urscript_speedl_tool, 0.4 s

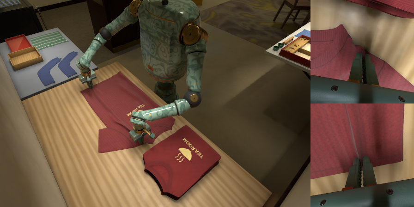R -485 927 1040, -1 100 0, -77 0 -64, 6. L -79 928 568, 1 100 0, -77 0 -64, 4. Base. Camera 949, 0 73 68, 100 0 0

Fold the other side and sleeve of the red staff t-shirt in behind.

speedl(in_tool([-0.010, -0.047, -0.086, 0.06, 0.01, 0.00]), a=5) # right
rq_move(238) # right
speedl(in_tool([0.008, -0.047, -0.086, 0.05, -0.01, 0.00]), a=5) # left
rq_move(242) # left
set_base([0.000, 0.000, 0.000])
